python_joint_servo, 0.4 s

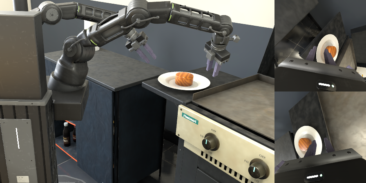R joints 123 33 43 56 7 74 -35, 100 -803 180, 48 -8 -87, -77 -50 -38, 33. L joints -70 77 -10 46 22 38 36, 326 -537 165, 6 -65 -76, -31 -73 61, 33. Torso joints 540. Camera -1221 -391 618, 92 -5 -38, -4 -100 4
right.servo_j([2.141, 0.577, 0.743, 0.971, 0.128, 1.297, -0.608])
right.gripper.move(0.033)
left.servo_j([-1.220, 1.343, -0.176, 0.797, 0.392, 0.672, 0.635])
left.gripper.move(0.033)
torso.move(0.540)

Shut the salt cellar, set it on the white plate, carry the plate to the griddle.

right.servo_j([2.134, 0.553, 0.730, 0.949, 0.112, 1.310, -0.602])
right.gripper.move(0.060)
left.servo_j([-1.236, 1.339, -0.214, 0.744, 0.362, 0.760, 0.675])
left.gripper.move(0.059)
